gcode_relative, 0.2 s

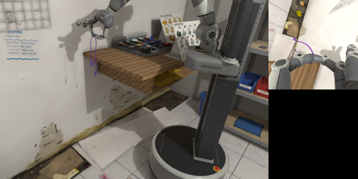R 742 108 1063, 58 5 -81, 81 -15 57, 0, tips 0 -12 159, 30 106 172, 0 6 161, -30 95 176. Base. Camera 218 1287 1351, 18 -87 -45, -97 -23 7

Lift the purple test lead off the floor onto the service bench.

G91 G1 X27.6 Y-30.8 Z-3.2 A-2.9 B-1.7 C5.6 S0.0
